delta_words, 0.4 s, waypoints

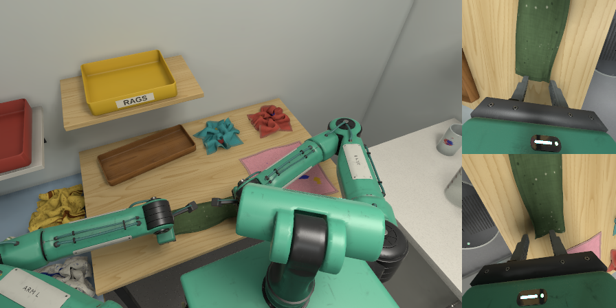R 31 876 534, -14 93 33, -26 -36 90, 44. L -195 875 471, -7 94 35, 27 35 -90, 44. Base. Camera 921, 0 74 67, 100 -1 0

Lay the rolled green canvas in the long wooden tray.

R down 25 away 4 tipnear 7 cw 2 tipright 4 L left 3 down 25 away 6 tipnear 8 cw 1
